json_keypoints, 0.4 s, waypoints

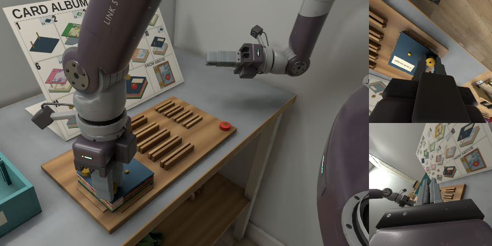R 463 -198 149, 82 57 0, 41 -59 -70, 8. L 449 207 60, 0 0 -100, -24 97 0, 24. Base. Camera 190 455 450, 37 -72 -59, -87 -50 7
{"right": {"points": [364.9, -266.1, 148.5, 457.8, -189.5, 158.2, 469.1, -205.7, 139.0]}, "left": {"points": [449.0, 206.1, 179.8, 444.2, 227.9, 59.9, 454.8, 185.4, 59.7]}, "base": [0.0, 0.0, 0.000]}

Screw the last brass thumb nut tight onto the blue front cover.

{"right": {"points": [364.7, -266.6, 148.5, 457.4, -189.7, 158.6, 469.1, -206.6, 138.6]}, "left": {"points": [449.0, 205.9, 179.6, 442.2, 235.1, 59.7, 456.6, 178.1, 59.5]}, "base": [-0.5, 0.0, 0.000]}
